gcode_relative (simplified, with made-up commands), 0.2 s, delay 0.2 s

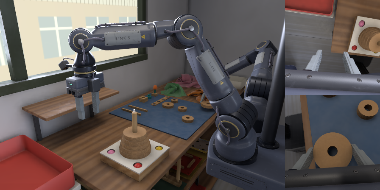R 371 -412 51, 8 58 -81, 99 -13 0, 88. L 433 520 310, -1 0 -100, 4 -100 0, 50. Base. Camera -85 923 591, 57 -75 -34, -80 -60 0

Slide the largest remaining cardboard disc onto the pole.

T1 G91 G1 X5.6 Y44.7 Z18.3 A3.4 B-0.8 C0.0 S86.9
